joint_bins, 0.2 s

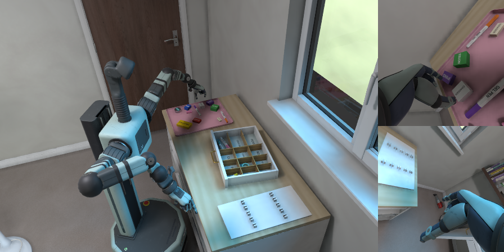R joints 160 64 38 129 71 7 -20, 440 -331 992, 1 0 -100, 97 -25 1, 61, tips 13 -11 103, 12 90 104, 5 37 62, -8 34 55. L joints 151 71 -72 54 -42 -18 -23, 244 777 834, 0 0 -100, -85 -53 0, 34, tips 12 -8 104, 12 -71 106, 5 -37 62, -8 -34 55. Torso joints 670. Base. Camera 742 -1071 2025, -25 76 -60, 96 25 -9

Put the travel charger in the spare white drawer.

128 128 128 128 128 128 128 193 128 128 128 128 128 128 128 128 128 128 128 128 119 133 141 130 136 133 120 106 128 128 128 128 128 128 128 128 128 128 128 128 128 128 128 128
